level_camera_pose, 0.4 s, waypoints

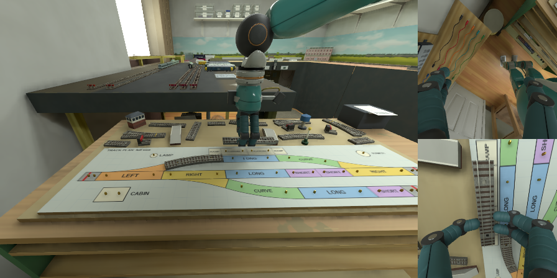R 91 206 353, 1 100 -2, 1 -2 -100, 20, tips 0 -20 130, 12 17 131, -12 17 131. L -388 -88 -228, 0 100 0, 79 0 61, 126, tips 0 75 145, 12 -74 147, -12 -74 147. Base. Head -43 30. Camera 254, 0 49 87, 100 0 0
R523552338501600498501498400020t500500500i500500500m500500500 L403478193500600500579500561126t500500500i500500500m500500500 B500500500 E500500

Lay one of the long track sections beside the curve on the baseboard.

R522553330501600490502490401006t500511495i500491496m500491496 E501500
